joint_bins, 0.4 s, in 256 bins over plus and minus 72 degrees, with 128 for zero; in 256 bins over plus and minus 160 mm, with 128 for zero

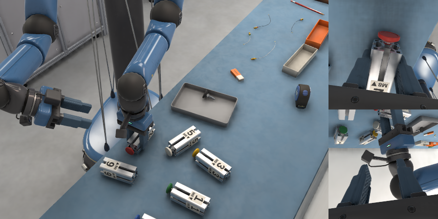R joints 13 33 71 63 -109 -83, 609 -148 198, 0 87 -50, -100 0 1, 44. L joints -26 33 60 -1 -93 166, 575 -21 25, 1 1 -100, -64 -77 -1, 40. Torso joints 708. Camera 1245 -43 870, -68 11 -73, 16 99 0

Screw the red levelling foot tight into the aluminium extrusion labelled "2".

128 128 128 128 128 128 119 128 128 128 128 128 128 135 128
